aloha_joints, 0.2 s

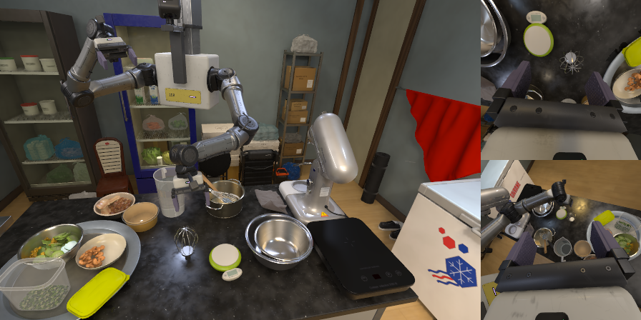R joints 77 24 -35 117 -104 87 28, 479 -39 1487, 43 73 -53, 82 -56 -10, 94. L joints 60 31 -60 67 -134 88 56, 670 305 1062, 19 21 -96, 46 -88 -10, 94. Torso joints 523. Base. Camera 1267 606 1569, -87 -20 -45, -24 97 4
[1.053, 0.541, -1.038, 1.178, -2.346, 1.544, 0.969, 1.00, 1.346, 0.427, -0.610, 2.044, -1.819, 1.515, 0.489, 1.00, 0.523, 0.000, 0.000, 0.000]

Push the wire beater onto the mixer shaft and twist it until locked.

[1.050, 0.430, -1.014, 0.940, -2.301, 1.484, 0.971, 1.00, 1.345, 0.427, -0.610, 2.044, -1.819, 1.515, 0.489, 1.00, 0.523, 0.000, 0.000, 0.000]
